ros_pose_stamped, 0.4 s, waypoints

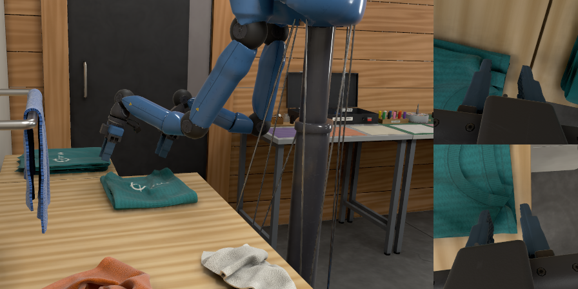R 452 -13 901, 27 25 -93, 67 -74 0, 36. L 621 121 900, 26 21 -94, 63 -78 1, 36. Base. Camera -263 1711 1384, 27 -94 -23, -96 -28 4
right_pose: {position: {x: 0.4521, y: -0.0128, z: 0.9005}, orientation: {x: -0.916, y: -0.354, z: -0.177, w: 0.069}}
right_gripper: {position: 0.0362}
left_pose: {position: {x: 0.6214, y: 0.1214, z: 0.8999}, orientation: {x: -0.929, y: -0.329, z: -0.161, w: 0.054}}
left_gripper: {position: 0.0357}
base: {forward: 0.0000, left: 0.0000, turn_left: 0.000}

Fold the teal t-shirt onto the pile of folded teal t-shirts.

right_pose: {position: {x: 0.4388, y: 0.0013, z: 0.8931}, orientation: {x: -0.926, y: -0.352, z: -0.126, w: 0.050}}
right_gripper: {position: 0.0762}
left_pose: {position: {x: 0.6035, y: 0.1331, z: 0.8915}, orientation: {x: -0.936, y: -0.331, z: -0.114, w: 0.040}}
left_gripper: {position: 0.0758}
base: {forward: 0.0001, left: -0.0002, turn_left: 0.000}
